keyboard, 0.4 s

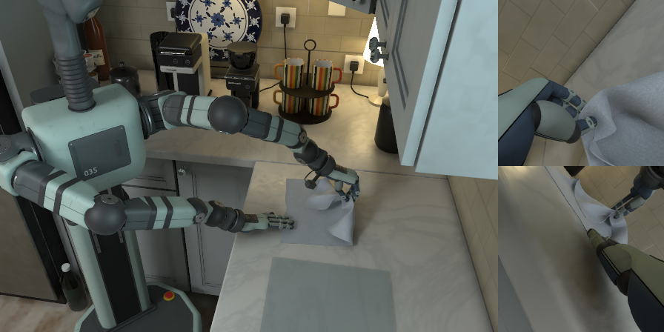R 42 947 931, 31 95 7, 92 -31 24, 26, tips 46 87 63, 23 121 81, 4 131 84, -15 122 81. L 289 847 987, 24 97 -3, -97 24 9, 0, tips 15 -33 103, 18 -49 104, 3 -39 106, -11 -38 103. Camera 1845, 0 59 80, 100 0 0

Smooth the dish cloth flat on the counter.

R> f2 x2 middle 1 -2 1 L> d6 f1 s1 l1
